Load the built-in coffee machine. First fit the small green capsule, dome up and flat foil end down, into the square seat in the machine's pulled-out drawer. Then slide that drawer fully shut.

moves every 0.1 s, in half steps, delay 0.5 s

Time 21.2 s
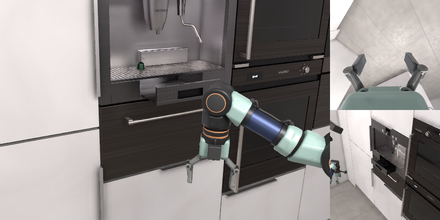C518 R531625474497600504599503488096e602591449

hold
B505499500
B516496500
B532493500
B545491500
B551489499
B553489499
B547490500
B537492500
B524495500
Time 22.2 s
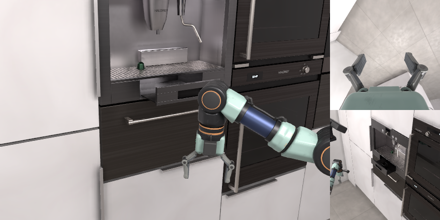C518 R527625486497600504599503488096e597591460

hold
hold
hold
hold
hold
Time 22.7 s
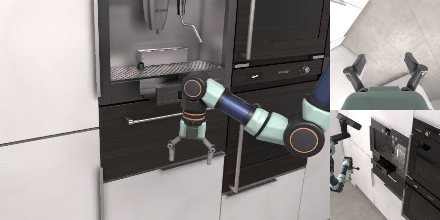C518 R519625509497600504599503488096e589591483

R500482516508494502500
R498462533519488505500
R495442551527484508500
R495428565535480510500
R494422570538476511500
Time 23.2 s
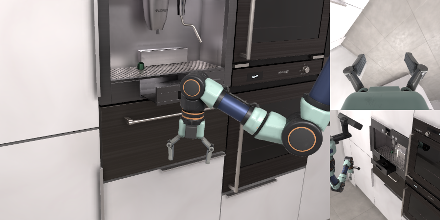C518 R519625508497600504599503488096e589591482

R495420572538476511500
R494420575538476511500
R494422575541478511500
R492426576538480511500
R491428578534480508500
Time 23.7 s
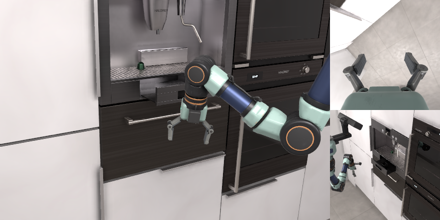C518 R518609522487595528599512507096e588591483

R490432584532482507500
R488438585529486507500
R487442588526488506500
R487448590524490505500
R484454594520492503500
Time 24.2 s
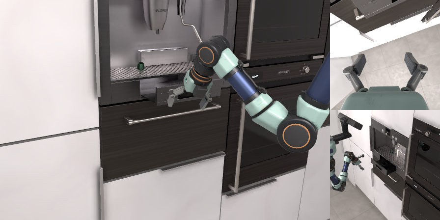C518 R516588542470579553594514532096e587590487

R482458595516494500500
R482462598515496498500
R482466598513498499500
R482468598512498500500
R482470595511498499500
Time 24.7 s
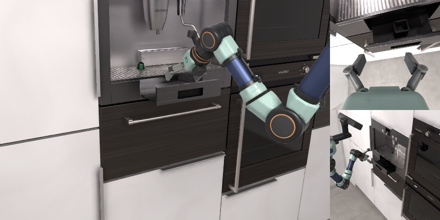C518 R513573567461565565589509545096e582586496

R487476579509498500500
R490480559507500501500
R494488533504500500500
R496494518
hold
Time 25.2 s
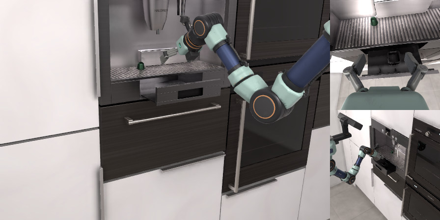C518 R508564593460559571588502548096e574577511

hold
hold
hold
R482504508501502502493
R461508517503502501479
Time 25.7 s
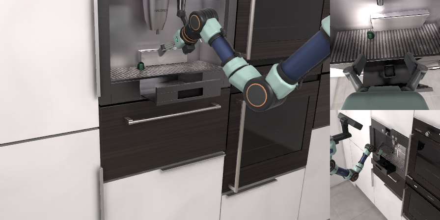C518 R506561602460556572588500548096e572574516

R441512529503504501500
R428516536504504502467
R419516539505504504500
R422516537504504502486
R435514535504504502500
R451512530504502502500
R473512522
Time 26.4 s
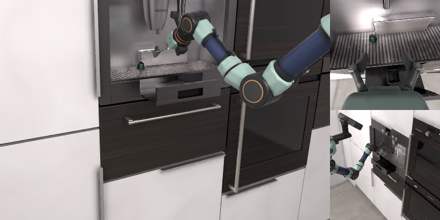C518 R497563607462555574589500546073e566568518

R488508516
R496506509
hold
hold
hold
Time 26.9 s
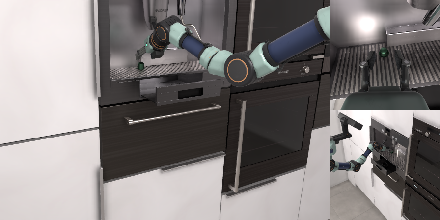C518 R479567616463552577590500543052e557555523

hold
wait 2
R495512512500500500493
R489522522500500500488
R489520522
R493514511
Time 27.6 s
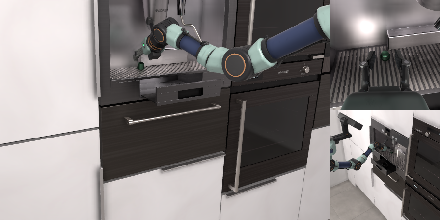C518 R478568618462552577590500544052e556554524

R496508505
hold
hold
R500500500500500500460
hold
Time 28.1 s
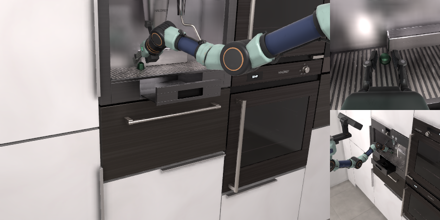C518 R476572622463552577590500544040e555550526

hold
hold
hold
hold
hold
hold
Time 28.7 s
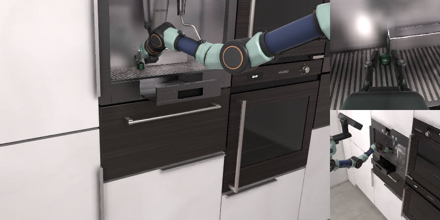C518 R476572622463552577590500544026e555549526

R507488492
R515476482
R533484472
R552494466500498500500
R567500460
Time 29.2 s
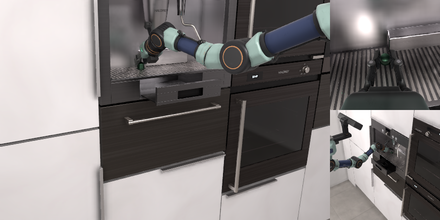C518 R476572622463552577590500544024e555549526

R572502457500498500500
R576502455499498498500
R577502454501498497500
R574502456502496499500
R572506457
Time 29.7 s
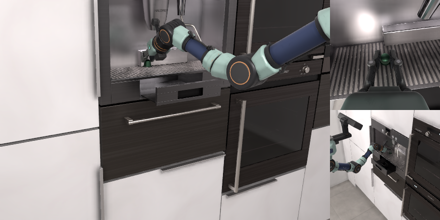C518 R487568614461552576589501545024e563564520

R559516467
R540528477497500499500
R522542485
R509548492
R503540498
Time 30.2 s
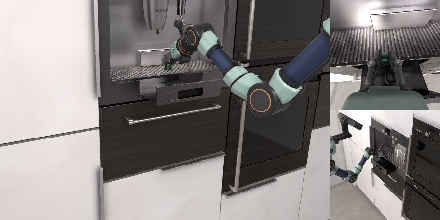C518 R507569601459551576588500548024e577579511

R502524499
R500510500
R500504500
hold
hold
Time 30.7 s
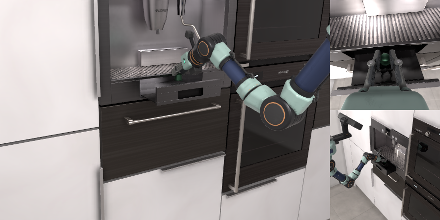C518 R513579597459552575588500548024e584584505

R500508500
R500516500
R502522499
R502522499
R500516500
R498512501
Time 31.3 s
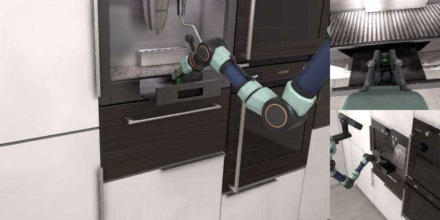C518 R513580597459552575588500548024e584585504

hold
hold
hold
R500500500500498500510
R500500500500498500509
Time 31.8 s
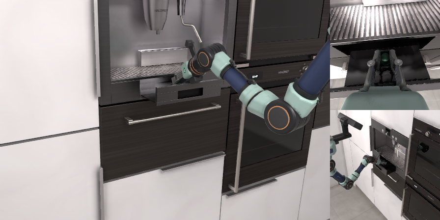C518 R513586597459552575588500548024e585586503

hold
hold
hold
hold
hold
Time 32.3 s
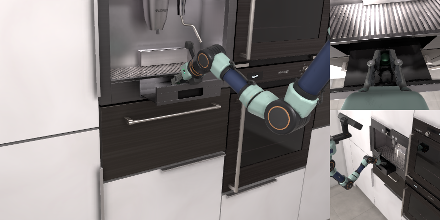C518 R513586597459552575587500548032e586586503

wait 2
R505480493
R510460485500500500494
R519448469
R530452451496500498479
R543470430493500495500
R547490421490500494478
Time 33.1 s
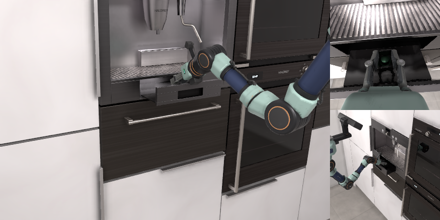C518 R514585597459552575587500548033e586586503

R546508423490502494500
R542522432492502493500
R526546457494500497500
R508562486
R493552511
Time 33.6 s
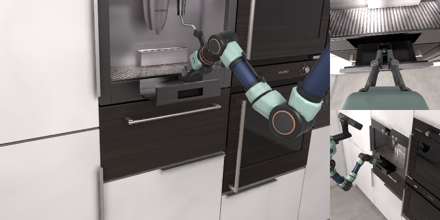C518 R523575582460556572587500549005e589589497

R484530525
R479512535502500499500
R474504540503500501500
R465500552
R457498566503500501500
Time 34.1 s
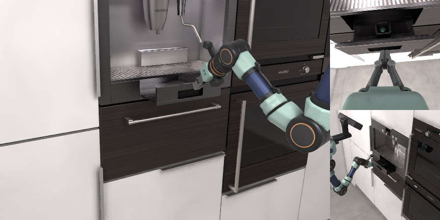C518 R528586573461560570588500548000e597592489

R454496572504500502500
R457498570504500502500
R464498562504500502500
R470498549
R479498535
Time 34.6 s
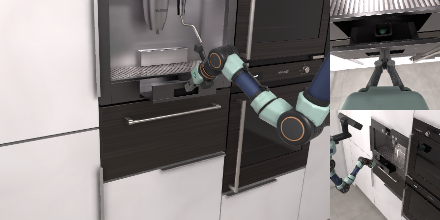C518 R519588587461559571588500548000e590589497

R484498525503500501500
R493498513
R495500507
hold
hold
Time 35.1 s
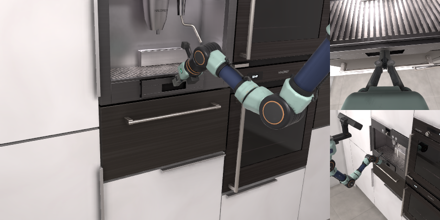C518 R511588601461557572588500548000e583583507

R507494487501500502520
R520486466501500502540
R535482436500500500540
R542478424499500498540
R538480430499500498540
R528484448500500500535
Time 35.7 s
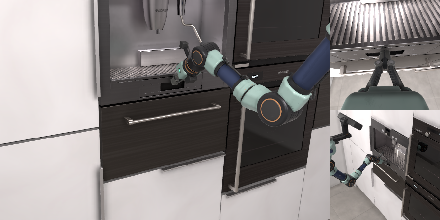C518 R510587602460556573588500548000e582583507

R515492473
hold
hold
hold
hold
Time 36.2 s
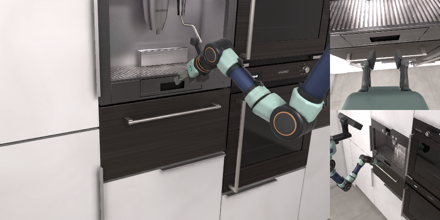C518 R519582585460556573588500548061e589589497

hold
hold
hold
hold
hold
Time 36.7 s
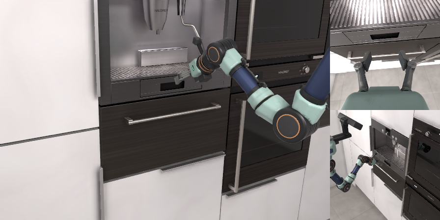C518 R520581584460556573588500548070e590589496

hold
hold
hold
hold
